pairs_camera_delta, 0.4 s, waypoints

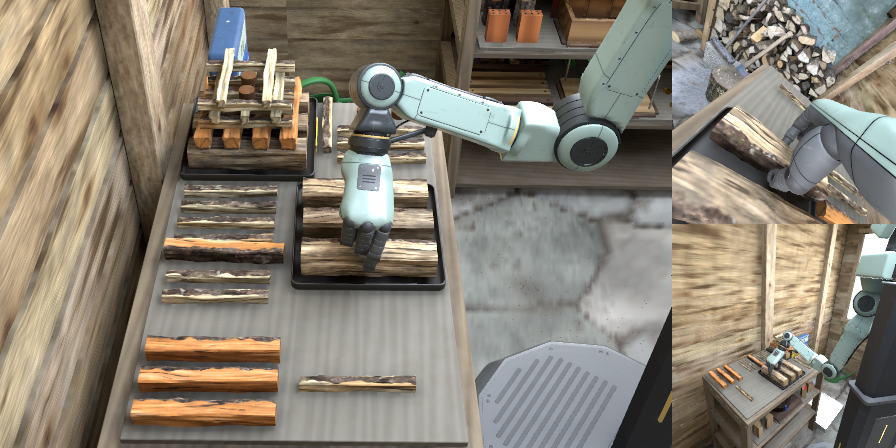R 52 43 1339, -10 72 69, -4 69 -73, 29, tips 20 21 149, 20 83 150, 8 54 76, -13 51 67. Base. Camera 1015, 1 -73 -69

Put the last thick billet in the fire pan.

position x=+0 y=+3 z=+2 rotation rx=+0.0 ry=-0.1 rz=+0.1 grip=+2 thumb thumb_x=+0 thumb_y=-1 thumb_z=+0 index index_x=+0 index_y=+1 index_z=+0 middle middle_x=+0 middle_y=+0 middle_z=+0 ring ring_x=+0 ring_y=+0 ring_z=+0
